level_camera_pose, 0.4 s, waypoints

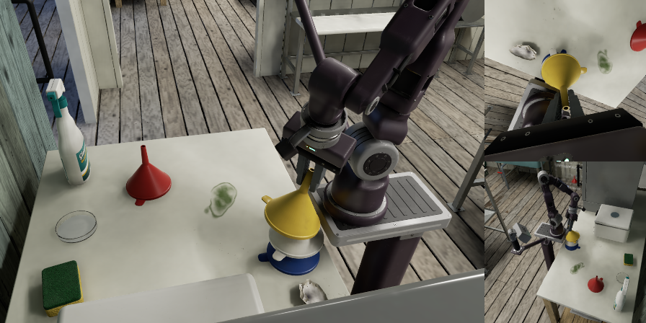R 139 488 578, 4 95 31, -82 -15 55, 17. Camera 692, 2 61 79, 100 -3 0
R535622394504595531418485555017

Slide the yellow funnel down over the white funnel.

R535622394504595531418485555050
